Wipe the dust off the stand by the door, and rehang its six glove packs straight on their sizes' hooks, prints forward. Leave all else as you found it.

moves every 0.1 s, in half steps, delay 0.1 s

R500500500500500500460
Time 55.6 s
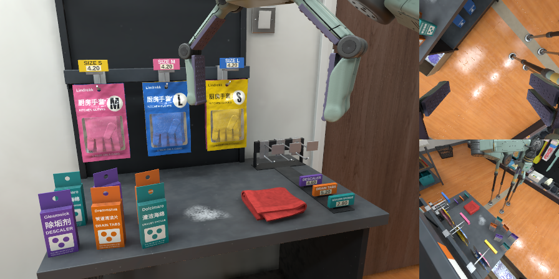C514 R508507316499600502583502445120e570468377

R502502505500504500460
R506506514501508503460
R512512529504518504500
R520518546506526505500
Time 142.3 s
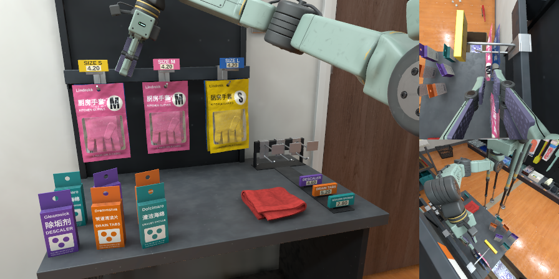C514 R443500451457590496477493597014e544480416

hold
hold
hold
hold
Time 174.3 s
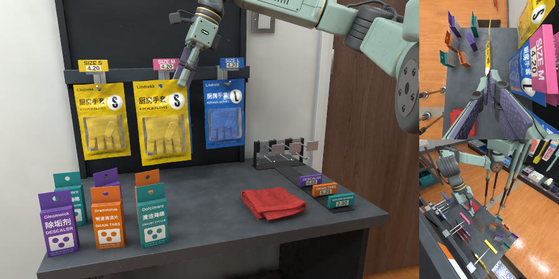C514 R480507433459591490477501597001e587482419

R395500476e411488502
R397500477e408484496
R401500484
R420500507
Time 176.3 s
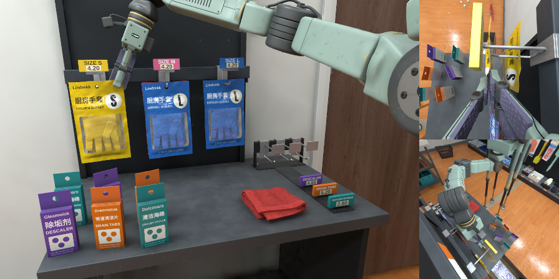C514 R440508443459591489475500597001e544481416

R495508518500502500500
R495506518
R497504514500502500500
R497502514
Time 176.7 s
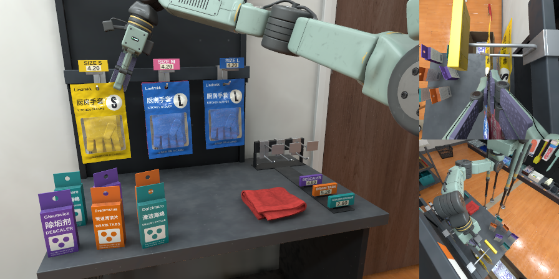C514 R439509447459591490476500597001e541481415

R496502516
R495502513500502500510
R496502507500502500504
R501498503
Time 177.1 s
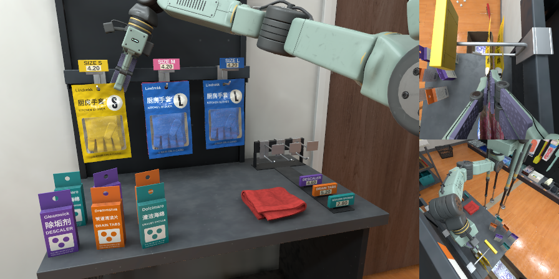C514 R438510450459591490477500597004e539482414

R507486504504500502500
R513470505508500502500
R526454506510500503500
R538442505510500503504
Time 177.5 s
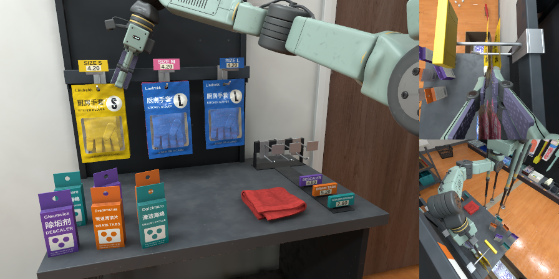C514 R440506451458591494478497597010e542479415

R557438511508500502500e556464504
R576440514506500501500e572464503
R594458518504500500500
R600478519
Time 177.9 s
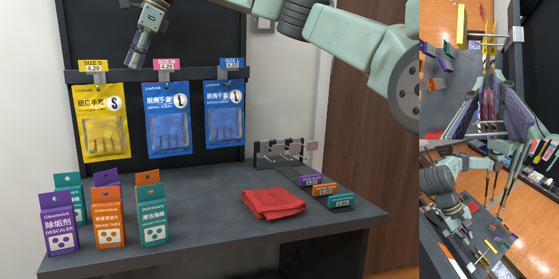C514 R451494453457590499478491597014e552473416

R602494524
R604500525e589506505
R600502524e586506498
R591504519e572510498
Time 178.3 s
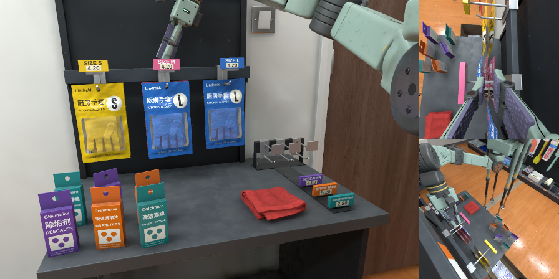C514 R476491458457590500478489597014e576474418

R563520505492498498500e547518501
R533534492486498497500
R512540486487500495500
R501534485488500496500
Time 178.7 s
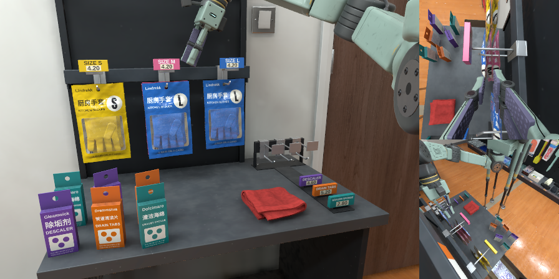C514 R488495459457590495477494597014e583477418

R499522488492500498500
hold
hold
hold
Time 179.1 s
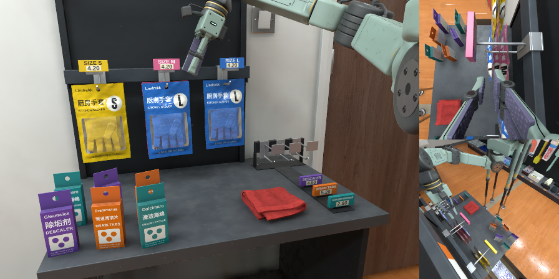C514 R488500457459590490477500597014e584480419

R492510503
R486524506
R483534503
R483538498
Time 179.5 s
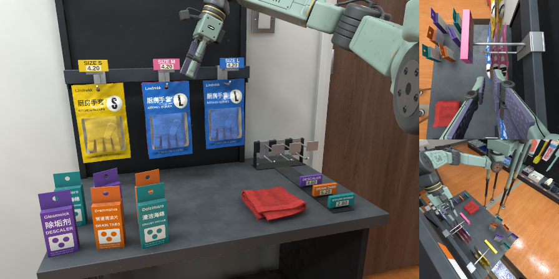C514 R486503458459591490477500597014e583481419

R484534496
R486528497e496506503
R492516498
R498504499
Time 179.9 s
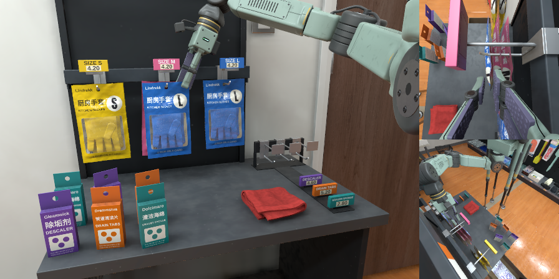C514 R483510457459591490477500597014e582484420

hold
R502500501500500500486
R500500500
hold
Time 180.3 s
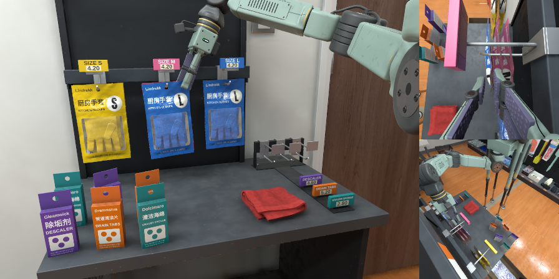C514 R483510457459591490477500597011e582484420

hold
R501500498
R502494492
R505490482
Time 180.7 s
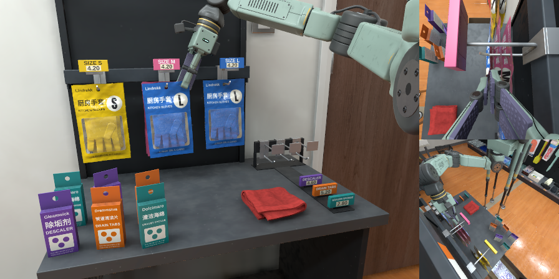C514 R483510456459591490477500597001e582484420

R506486474
R509488464
R516494441
R523498422e551494488
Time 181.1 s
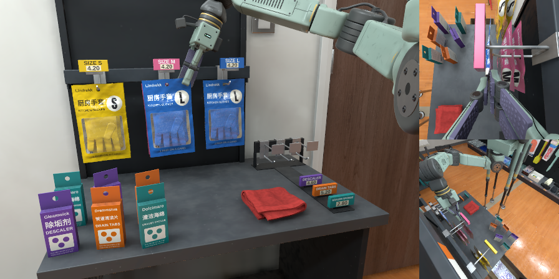C514 R484508450459591491478500597001e585483419

R540498429
R558498451
R581498485
R601500513e576514473
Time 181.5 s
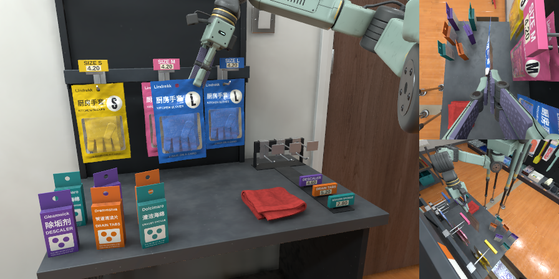C514 R494508437459591491478499597001e598483416

R611500524
R612498527
R607500527
R599500530e554514469
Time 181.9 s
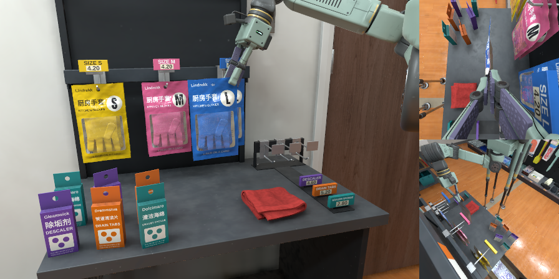C514 R518507442458590491477500597001e615487410

R572500539e530504481
R541500552
R506502564
R486502567501498498500
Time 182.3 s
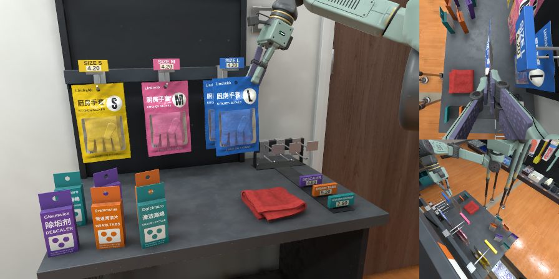C514 R531508453459590490477501597001e619490407

R482500554
R487498538502496501500
R494498521502496501500
hold
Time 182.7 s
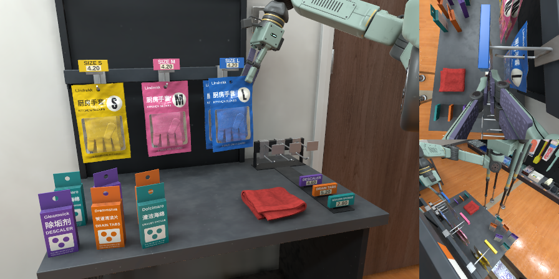C514 R528507462459591489474500597001e612489411

hold
R498500499
hold
hold
R499500506
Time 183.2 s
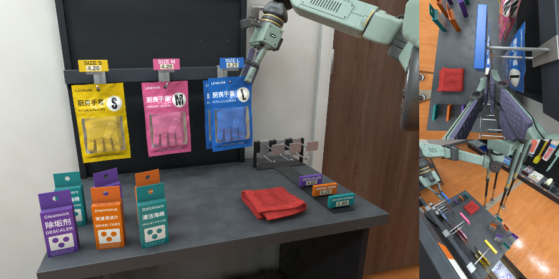C514 R528508462459591489474500597001e612489411

R497502514500502500500
R496504516
R496506516500502500500
R496508516
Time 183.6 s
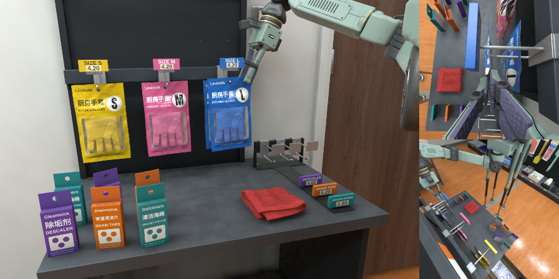C514 R527508464459591489475500597001e611489412

R497508514500502500500
R495506513e496496500
R495502513
R497500514
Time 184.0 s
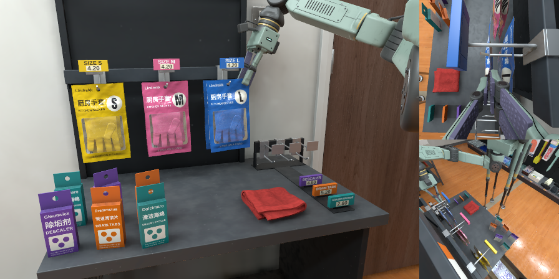C514 R526510467459591490476500597001e609489413

R497502514500502500500
R497502514
R497502510500500500510
R499500506500500500504
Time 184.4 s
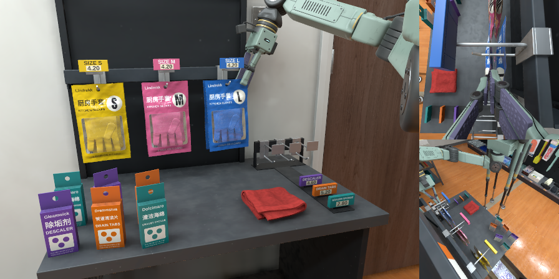C514 R526510470459591490477500597001e606489414

R501498503
R505486503504500502500
R513472502507500504500
R521456502510502503500
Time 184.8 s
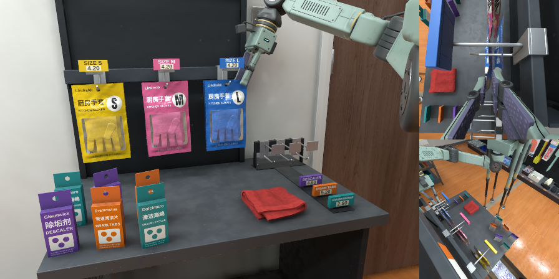C514 R526509471459591491477500597010e606488414

R528446498508500502500
R530448484506500501500e522470482
R531460464
R530474437
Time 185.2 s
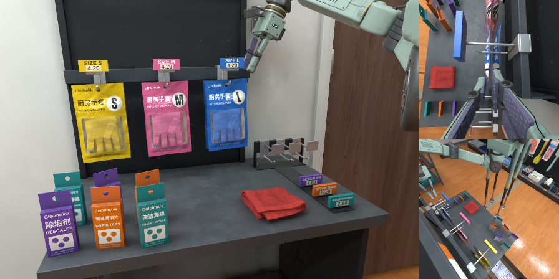C514 R532498469458591497478493597010e612483410

R527488415
R522498403500500500500e566508457
R511502398504498502540e563508455
R493508398510498503540e555512458
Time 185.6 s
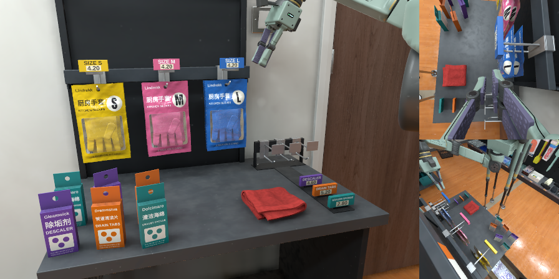C514 R537495454457590498478492597010e623484403

R475514402514500503540e545514464
R466518407516500504540e535510471
R467516414515498505536e526506475
R474512436512498504500
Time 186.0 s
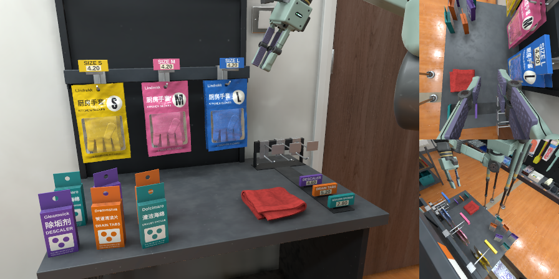C514 R533498433456589508478481596033e633486395

R483510458507500504500
R489504481
R496502494
hold
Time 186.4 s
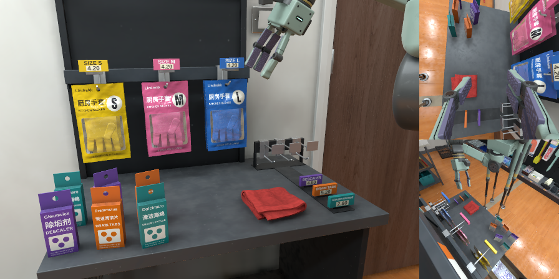C514 R529500423454588514479474594060e636486392

hold
hold
hold
hold
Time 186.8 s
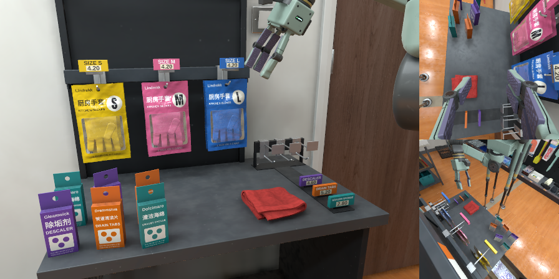C514 R529500423454588513479474594060e636486393

hold
hold
hold
hold
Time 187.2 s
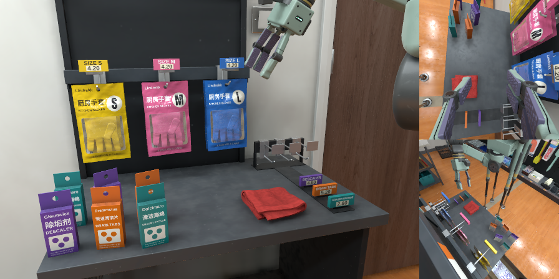C514 R529500423454588513478475594060e636486393

done
